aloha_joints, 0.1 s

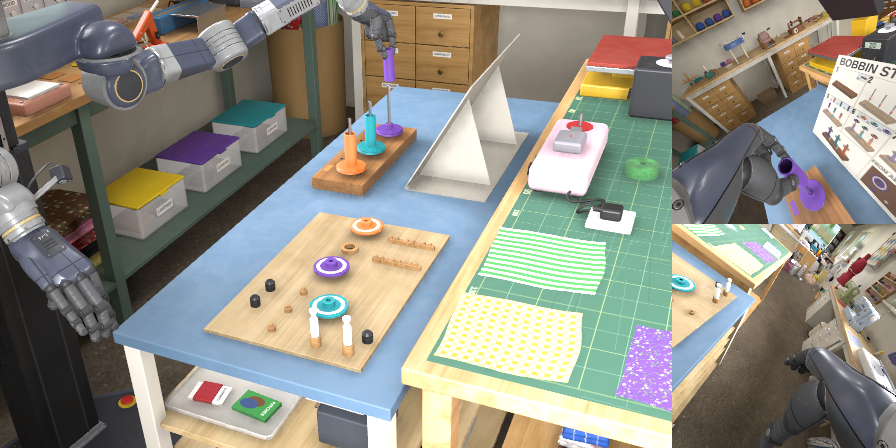R joints 43 49 -34 118 35 -115 18, 457 -257 173, 0 0 -100, 100 0 0, 96, tips 15 -12 123, 21 106 124, 4 106 125, -13 107 122, -28 104 102. L joints 79 92 -51 34 44 -74 42, 375 828 251, 25 1 -97, -1 -100 -1, 10, tips 18 -29 124, 18 -64 126, 7 -45 63, -10 -43 56, -22 -42 51. Torso joints 527. Base. Camera 1282 -827 808, -48 73 -48, 85 53 -5
[1.384, 1.603, -0.890, 0.589, 0.770, -1.292, 0.733, 0.11, 0.018, -0.029, 0.124, 0.018, -0.064, 0.126, 0.007, -0.045, 0.063, -0.010, -0.043, 0.056, -0.022, -0.042, 0.051, 0.752, 0.851, -0.598, 2.061, 0.606, -2.010, 0.311, 1.00, 0.015, -0.012, 0.123, 0.021, 0.106, 0.124, 0.004, 0.106, 0.125, -0.013, 0.107, 0.122, -0.028, 0.104, 0.102, 0.527, 0.000, 0.000, 0.000]

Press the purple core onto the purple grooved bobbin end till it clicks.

[1.374, 1.572, -0.917, 0.598, 0.735, -1.284, 0.740, 0.00, 0.021, -0.053, 0.116, 0.020, -0.039, 0.116, 0.007, -0.044, 0.063, -0.011, -0.043, 0.056, -0.021, -0.041, 0.051, 0.751, 0.851, -0.598, 2.061, 0.606, -2.011, 0.312, 1.00, 0.015, -0.012, 0.123, 0.021, 0.106, 0.124, 0.004, 0.106, 0.125, -0.013, 0.107, 0.122, -0.028, 0.104, 0.102, 0.527, 0.000, 0.000, 0.000]
